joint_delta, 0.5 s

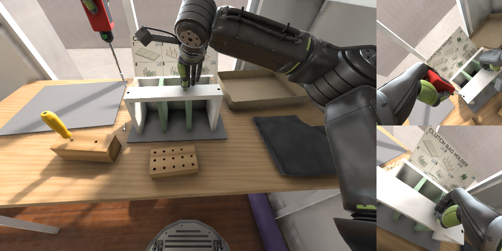R joints 104 16 -79 93 68 -92 71, 512 12 203, 1 1 -100, 100 7 1, 3, tips 16 39 122, 21 56 124, 5 58 124, -13 62 121, -28 64 109. L joints 127 37 -77 73 93 -99 30, 501 205 411, 0 -3 -100, -98 19 0, 33, tips 25 -23 124, 18 -74 126, 3 -69 125, -13 -62 121, -27 -66 109. Torso joints 285. Base. Head 0 47. Camera 99 1 454, 68 0 -73, 0 -100 0

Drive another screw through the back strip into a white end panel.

R490499491503496503503509t499495502i500505502m500502501r500500500l500501500 L502506496518505503514485t499454478i501531490m501513496r501505498l500500500 B500500500 E499500
